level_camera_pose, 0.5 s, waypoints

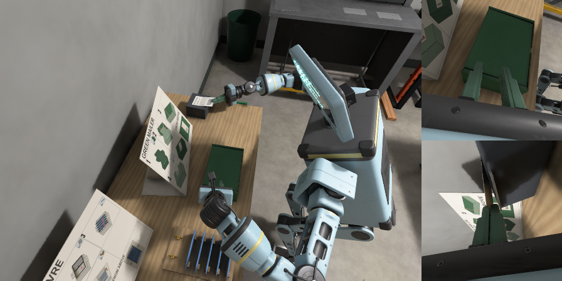R 40 893 1054, -91 13 -39, 16 99 -5, 0. L 39 822 497, 4 57 82, 100 2 -7, 25. Base. Camera 1833, 2 76 65, 100 -2 0
R510723513409513461516599495000 L510706374504557582600502493025 B500500500

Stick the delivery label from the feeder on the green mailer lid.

R512708501409513460516599495000 L510706374504557582600503493025 B501500500
